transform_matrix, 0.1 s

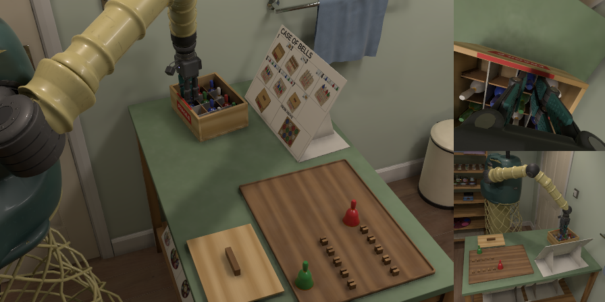R 771 177 99, 0 0 -100, 26 97 0, 20. Base. Camera -190 -1130 1125, 51 59 -62, 74 -67 -4
matrix: -0.967 0.256 0.001 0.771 0.256 0.967 0.000 0.177 -0.001 0.000 -1.000 0.099; gripper: 0.020
base: 0.000 0.000 0.000

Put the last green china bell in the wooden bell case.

matrix: -0.967 0.256 0.001 0.769 0.256 0.967 -0.002 0.174 -0.001 -0.001 -1.000 0.137
